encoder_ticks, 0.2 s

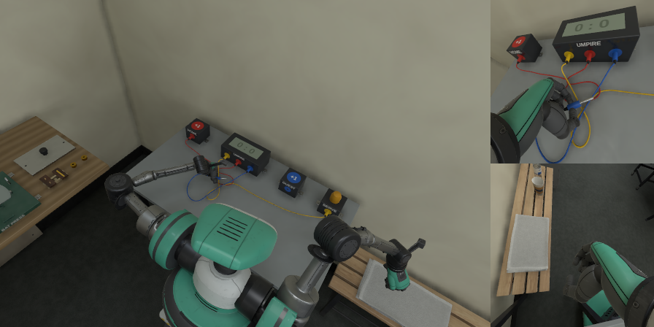R joints 158 -2 144 101 7 38 -90, 501 -480 129, 35 20 -91, -41 -84 -34, 12, tips 17 28 106, 17 66 108, 7 44 74, -10 40 66, -21 39 60. L joints 96 91 -88 122 64 -64 79, 492 364 65, 3 -30 -95, -80 -58 16, 1, tips 18 -35 105, 19 -57 107, 6 -45 63, -10 -43 56, -22 -42 50. Torso joints 164. Base. Camera -210 -198 1230, 57 33 -75, 57 -82 7
3846,2029,3687,3203,2122,2480,1022,12,17,28,106,17,66,108,7,44,74,-10,40,66,-21,39,60,3142,3089,1046,3435,2781,1323,2945,1,18,-35,105,19,-57,107,6,-45,63,-10,-43,56,-22,-42,50,164,0,0,2048

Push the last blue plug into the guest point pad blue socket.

3846,2030,3687,3202,2122,2480,1022,12,17,28,106,17,66,107,7,44,74,-10,40,66,-21,39,60,3142,2965,1069,3435,2763,1191,3149,0,21,-55,93,22,-38,94,6,-45,62,-11,-42,56,-21,-42,50,164,0,0,2048
